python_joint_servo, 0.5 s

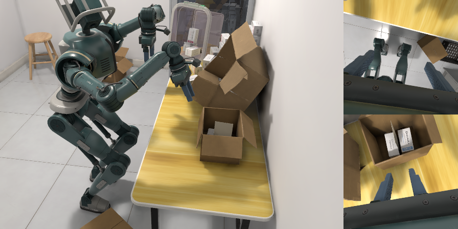R joints 90 46 -61 88 -112 103 -140, 572 -295 237, 41 -9 -91, -10 -99 6, 35. L joints 116 6 -78 90 -64 103 -91, 349 -46 279, 0 0 -100, 0 -100 0, 110. Torso joints 256. Camera 646 -1393 873, -11 83 -55, 99 14 1
right.servo_j([1.566, 0.794, -1.060, 1.541, -1.955, 1.803, -2.443])
right.gripper.move(0.035)
left.servo_j([2.021, 0.112, -1.370, 1.570, -1.111, 1.800, -1.583])
left.gripper.move(0.110)
torso.move(0.256)

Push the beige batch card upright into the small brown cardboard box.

finish()
